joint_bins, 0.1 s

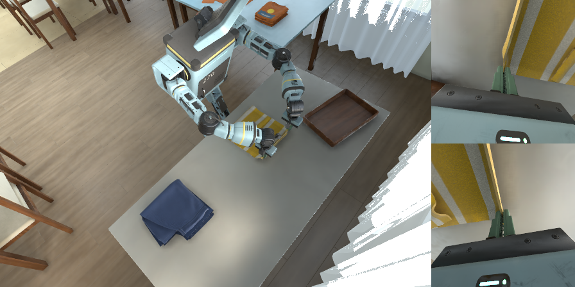R joints 97 14 -101 55 -89 75 -51, 593 -135 48, -5 0 -100, 100 3 -5, 4. L joints 95 13 -95 54 -94 78 -46, 588 111 48, -5 -1 -100, -100 -3 5, 3. Torso joints 470. Base. Camera 1017 -766 1404, -43 32 -84, 72 69 -11

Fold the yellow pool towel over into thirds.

132 135 126 145 125 126 138 10 131 133 128 142 126 129 138 10 128 128 128 128
